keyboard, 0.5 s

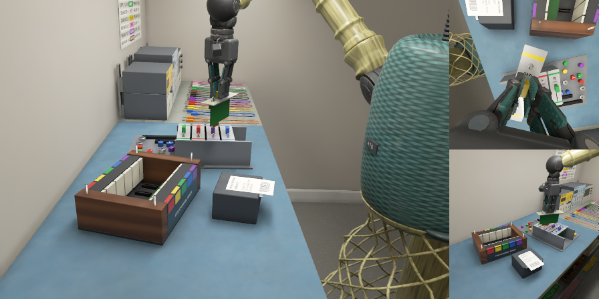R -3 258 1068, 0 100 0, -90 0 44, 11. Base. Camera 511, 2 38 93, 100 -4 0

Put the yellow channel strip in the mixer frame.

> a68 s95 e27 x11
